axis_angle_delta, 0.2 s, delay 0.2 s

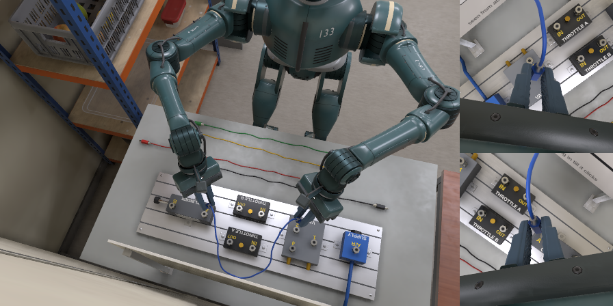R 654 -141 1006, 39 25 -89, 74 -65 14, 14. L 631 107 1009, 40 -25 -88, -74 -66 -15, 14. Base. Camera 871 63 1893, -38 -19 -91, -28 96 -8

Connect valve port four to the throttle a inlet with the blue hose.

right position: 3.9 8.4 -3.9; rotation: 0.81 -0.42 -0.41 16.8; gripper: 0.0
left position: 3.5 0.1 -3.7; rotation: -0.82 -0.41 0.41 16.4; gripper: 0.0
base: 0.0 0.0 0.0
